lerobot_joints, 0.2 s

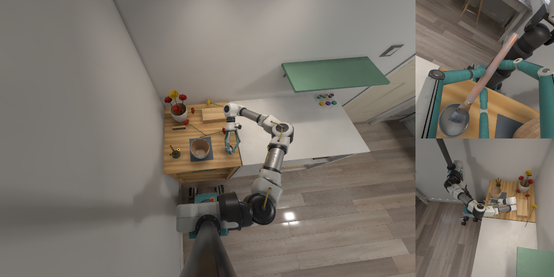R joints 91 37 -116 73 -49 114 125, 373 -198 949, -87 2 -50, 1 100 1, 35, tips 0 -4 197, 26 16 199, -33 17 200. Torso joints 350. Base. Camera 72 -12 1853, 42 -3 -91, -8 -100 0
{"j1.pos": 91.1, "j2.pos": 37.0, "j3.pos": -116.3, "j4.pos": 73.2, "j5.pos": -49.1, "j6.pos": 114.1, "j7.pos": 124.5, "grip.pos": 20, "thumb_x.pos": 0.0, "thumb_y.pos": -3.7, "thumb_z.pos": 197.5, "index_x.pos": 25.6, "index_y.pos": 16.2, "index_z.pos": 199.1, "middle_x.pos": -33.0, "middle_y.pos": 16.9, "middle_z.pos": 200.1, "t1.pos": 350.0, "forward.pos": 0.0, "left.pos": 0.0, "turn_left.pos": 0.0}

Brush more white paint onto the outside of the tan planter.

{"j1.pos": 93.5, "j2.pos": 39.0, "j3.pos": -115.3, "j4.pos": 79.9, "j5.pos": -48.6, "j6.pos": 112.9, "j7.pos": 128.2, "grip.pos": 21, "thumb_x.pos": 0.0, "thumb_y.pos": 14.4, "thumb_z.pos": 189.4, "index_x.pos": 24.2, "index_y.pos": 0.2, "index_z.pos": 196.7, "middle_x.pos": -36.0, "middle_y.pos": 5.9, "middle_z.pos": 199.1, "t1.pos": 350.1, "forward.pos": 0.1, "left.pos": -0.1, "turn_left.pos": 0.0}
